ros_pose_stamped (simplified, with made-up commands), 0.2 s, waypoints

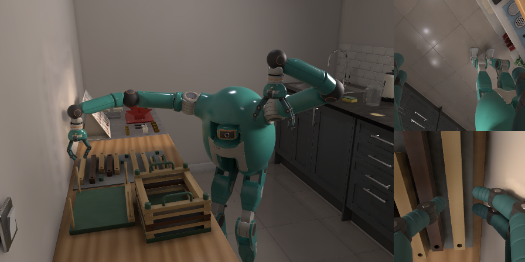R 520 -643 895, 2 -1 -100, 67 -75 2, 32, tips 0 -25 145, 12 24 147, -12 23 146. L 398 313 1169, 0 0 -100, 0 -100 0, 126, tips 0 75 145, 12 -74 147, -12 -74 147. Base. Camera 1689 664 1552, -84 -45 -31, -47 88 -2
right_pose: {position: {x: 0.5201, y: -0.6427, z: 0.8947}, orientation: {x: 0.934, y: 0.357, z: 0.008, w: 0.008}}
right_gripper: {position: 0.0319}
right_thumb: {thumb_x: 0.0000, thumb_y: -0.0253, thumb_z: 0.1452}
right_index: {index_x: 0.0115, index_y: 0.0240, index_z: 0.1468}
right_middle: {middle_x: -0.0115, middle_y: 0.0234, middle_z: 0.1464}
left_pose: {position: {x: 0.3982, y: 0.3134, z: 1.1690}, orientation: {x: 1.000, y: 0.000, z: 0.002, w: 0.001}}
left_gripper: {position: 0.1261}
left_thumb: {thumb_x: 0.0000, thumb_y: 0.0751, thumb_z: 0.1454}
left_index: {index_x: 0.0115, index_y: -0.0741, index_z: 0.1465}
left_middle: {middle_x: -0.0115, middle_y: -0.0741, middle_z: 0.1465}
base: {forward: 0.0000, left: 0.0000, turn_left: 0.000}

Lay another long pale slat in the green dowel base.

right_pose: {position: {x: 0.5205, y: -0.6428, z: 0.8949}, orientation: {x: 0.934, y: 0.356, z: 0.007, w: 0.008}}
right_gripper: {position: 0.0314}
right_thumb: {thumb_x: 0.0000, thumb_y: -0.0245, thumb_z: 0.1452}
right_index: {index_x: 0.0115, index_y: 0.0243, index_z: 0.1468}
right_middle: {middle_x: -0.0115, middle_y: 0.0240, middle_z: 0.1464}
left_pose: {position: {x: 0.3984, y: 0.3133, z: 1.1695}, orientation: {x: 1.000, y: 0.000, z: 0.000, w: 0.000}}
